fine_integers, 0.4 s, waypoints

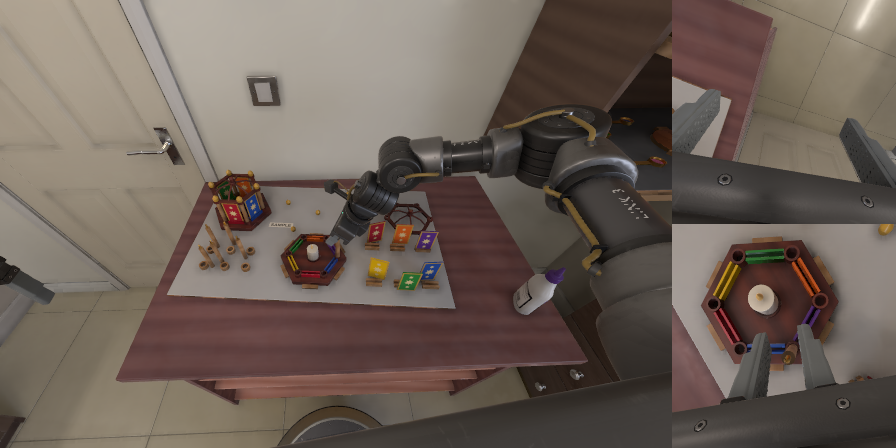R 558 -69 119, 23 39 -89, 86 -50 1, 26. L 391 493 263, 0 0 -100, 0 100 0, 110. Base. Camera 128 -12 662, 65 -10 -75, -15 -99 0
55840,-6898,11868,-24696,-14229,-6009,2593,39055,49251,26322,-1,-31413,-4,11000,0,0,0

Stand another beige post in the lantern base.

57925,8169,13633,-24696,-14240,-5966,2593,39038,49280,26306,-1,-31418,-2,11000,1,0,1
